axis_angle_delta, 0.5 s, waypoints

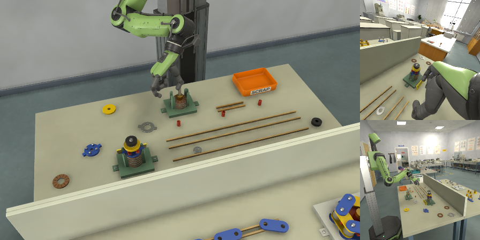R 423 -424 1003, 34 -2 -94, -3 -100 1, 37, tips 15 11 113, 15 83 114, 6 44 74, -10 41 66. Base. Camera 1143 -864 1749, -58 39 -72, 57 82 -1

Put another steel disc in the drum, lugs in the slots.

position: -8.2 -6.2 -17.0; rotation: -0.01 0.18 0.98 21.7; gripper: 3.7; thumb: 0.0 0.0 0.0; index: 0.0 0.0 0.0; middle: 0.0 0.0 -0.1; ring: 0.0 0.0 -0.1
base: 0.0 0.0 0.0
